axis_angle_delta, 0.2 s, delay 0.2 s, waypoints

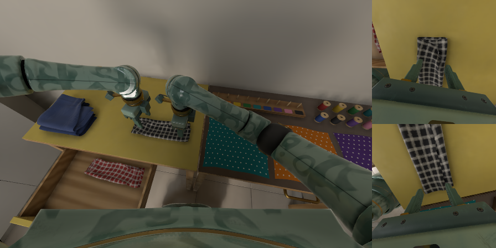R 444 13 819, 1 0 -100, 98 -22 0, 56. L 486 177 819, 1 0 -100, 94 -34 1, 56. Base. Head 0 58. Camera 157 0 1304, 53 0 -85, 0 -100 0

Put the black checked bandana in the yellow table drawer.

right position: 0.0 0.0 0.0; rotation: 0.00 0.01 -1.00 6.9; gripper: 5.3
left position: 0.1 0.5 0.0; rotation: 0.00 0.01 -1.00 6.3; gripper: 5.3
base: 0.0 0.0 0.0
head: -0.2 0.0
